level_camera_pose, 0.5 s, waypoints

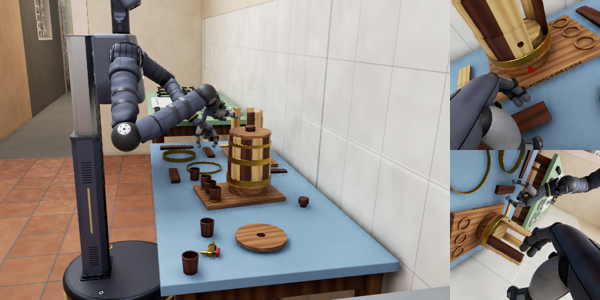R 22 304 1558, 77 40 50, -60 19 78, 54, tips 15 12 124, 24 81 125, 7 81 126, -10 40 66, -21 39 59. L -80 502 1862, 6 96 -28, -98 0 -22, 54, tips 15 -12 124, 23 -82 126, 6 -81 125, -10 -40 66, -22 -40 59. Base. Camera 559, 0 27 96, 100 -2 0
R506576640577540550440519578054t500500500i500500500m500500500r500500500l500500500 L480626715506596472402500478054t500500500i500500500m500500500r500500500l500500500 B500500500

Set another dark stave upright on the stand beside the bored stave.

R506576640577540550440519578053 L481624730501600498403500478054m501500500
